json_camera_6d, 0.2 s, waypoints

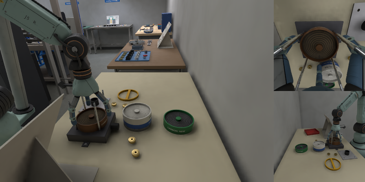R -180 82 598, 3 88 47, 61 -39 69, 129, tips 0 -72 147, 63 36 147, -63 36 147. Base. Camera 431, -5 -88 -47
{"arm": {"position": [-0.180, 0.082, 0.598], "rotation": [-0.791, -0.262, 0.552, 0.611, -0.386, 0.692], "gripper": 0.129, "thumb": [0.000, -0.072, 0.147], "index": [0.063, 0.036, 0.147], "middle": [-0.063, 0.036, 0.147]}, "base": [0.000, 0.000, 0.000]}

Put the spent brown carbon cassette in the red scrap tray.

{"arm": {"position": [-0.180, 0.103, 0.609], "rotation": [-0.791, -0.259, 0.554, 0.611, -0.389, 0.690], "gripper": 0.101, "thumb": [0.000, -0.063, 0.147], "index": [0.054, 0.031, 0.147], "middle": [-0.054, 0.031, 0.147]}, "base": [0.000, 0.000, 0.000]}
